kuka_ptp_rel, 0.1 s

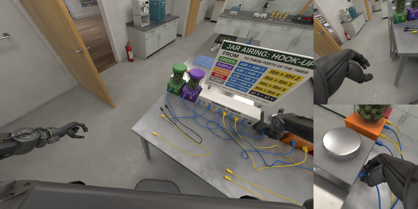R joints 76 67 -119 56 80 -44 134, 468 -649 46, 47 10 -88, -46 -82 -34, 7, tips 10 29 104, 19 49 105, 5 48 105, -8 36 47, -18 35 43. L joints 30 109 -77 122 -32 1 144, 333 401 140, 4 -37 -93, -100 -8 0, 21, tips 12 -22 105, 20 -56 106, 5 -56 105, -8 -34 56, -18 -33 50. Torso joints 838. Base. Head 4 50. Camera 125 6 654, 64 4 -77, 7 -100 0

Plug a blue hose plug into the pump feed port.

R: PTP_REL {A1 -0.04, A2 -0.72, A3 -0.06, A4 -1.28, A5 1.77, A6 -0.95, A7 -1.31}
R: GRIP(0.0)
L: PTP_REL {A1 -0.13, A2 0.00, A3 0.12, A4 0.01, A5 0.01, A6 -0.04, A7 0.02}
